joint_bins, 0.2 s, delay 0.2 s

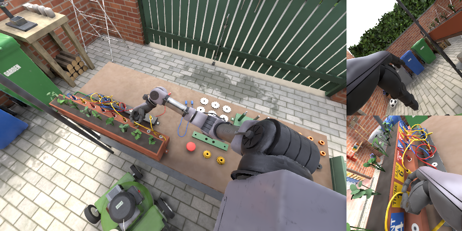R joints 14 26 88 73 -74 36, 533 -258 102, -15 90 -41, 90 -4 -42, 0, tips 14 40 108, 21 54 110, 5 44 66, -12 42 58, -28 40 52. L joints -30 24 129 1 -27 15, 416 322 138, 55 1 -83, -82 16 -54, 96, tips 15 12 123, 26 -105 124, 5 -106 125, -16 -106 122, -40 -102 103. Torso joints 526. Base. Head -63 60. Camera 190 -59 782, 23 -44 -87, -89 -45 0

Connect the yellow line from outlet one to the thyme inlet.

128 128 126 129 128 126 0 128 128 128 128 128 128 128 128 128 128 128 128 128 128 128 128 128 128 128 128 129 255 128 128 128 128 128 128 128 128 128 128 128 128 128 128 128 128 128 128 128 128 128
